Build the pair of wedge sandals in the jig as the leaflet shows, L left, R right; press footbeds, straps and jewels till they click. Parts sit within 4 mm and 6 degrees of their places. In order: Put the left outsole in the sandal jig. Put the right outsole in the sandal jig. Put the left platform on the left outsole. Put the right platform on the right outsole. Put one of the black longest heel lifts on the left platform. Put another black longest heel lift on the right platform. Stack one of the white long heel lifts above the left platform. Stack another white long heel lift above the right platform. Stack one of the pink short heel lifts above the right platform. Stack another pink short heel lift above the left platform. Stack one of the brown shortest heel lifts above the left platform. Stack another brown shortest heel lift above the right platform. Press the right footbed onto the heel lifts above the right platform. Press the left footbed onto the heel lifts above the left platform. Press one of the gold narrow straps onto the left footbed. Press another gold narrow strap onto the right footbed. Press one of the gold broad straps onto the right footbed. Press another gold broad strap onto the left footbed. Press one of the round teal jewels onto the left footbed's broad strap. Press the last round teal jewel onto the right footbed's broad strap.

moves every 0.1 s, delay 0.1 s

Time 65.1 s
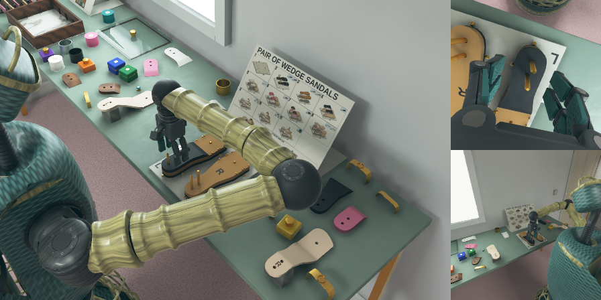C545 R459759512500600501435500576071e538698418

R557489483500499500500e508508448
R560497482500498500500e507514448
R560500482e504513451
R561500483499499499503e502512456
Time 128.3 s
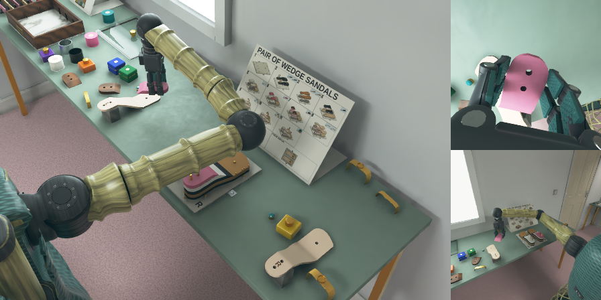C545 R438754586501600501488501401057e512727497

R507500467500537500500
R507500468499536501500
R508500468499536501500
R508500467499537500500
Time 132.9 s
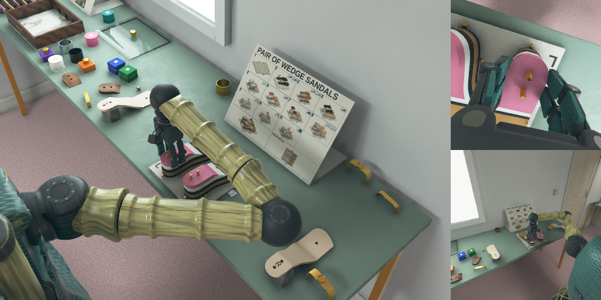C545 R455767514500600501436499577057e530732421

hold
hold
R500498499
R500491499
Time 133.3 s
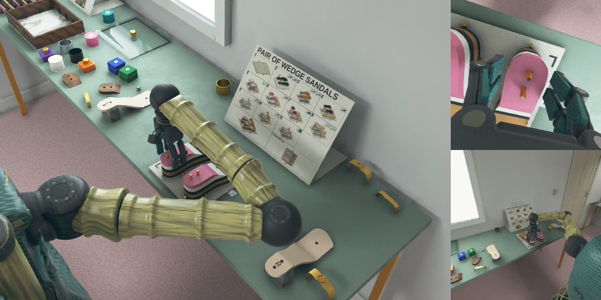C545 R455767513500600501436499577071e530732421

R498483502
R488476512
R478474523500498500500
R469481533499488500500
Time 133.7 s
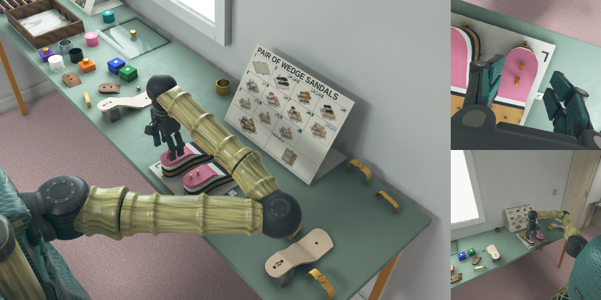C545 R452759517500600501436499576071e530731426

R463490539499477500500
R462496539500470499500
R465499536501466499500
R469500532500464500500
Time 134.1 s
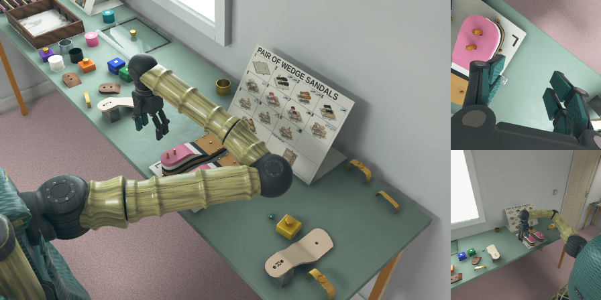C545 R436755535501600500409500542071e526729463

R472500530500464500500
R473499528501465500500
R474499526501465500500
R476500524500465500500
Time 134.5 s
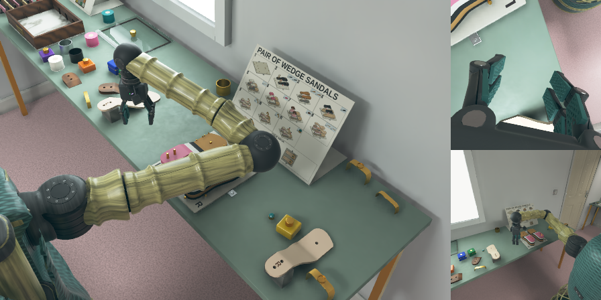C545 R424755548500600500401501489071e520729483

R477500524500465500500
R477500524501464500500
R477499523501464500503
R478499522500465500500
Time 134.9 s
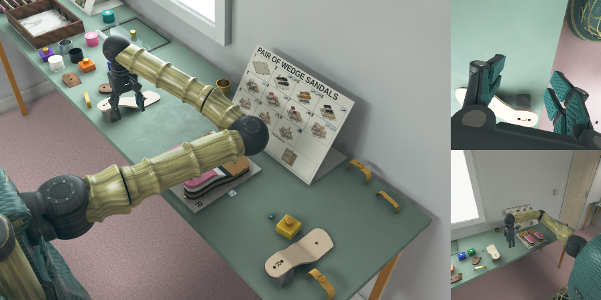C545 R415755558500600500417501444071e515728494

R479499523500465500500
R479500522501465500500
R478500521501464500500e482502526
R479499521500465500500
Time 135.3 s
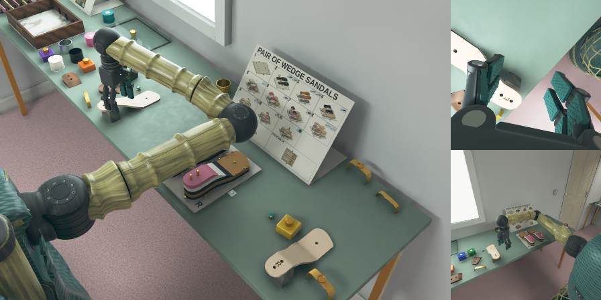C545 R406755568500600501457501409074e507727506

R479500522500465500500
R479499522501465500500
R479499521501464500500
R479499521500464500500e480503522
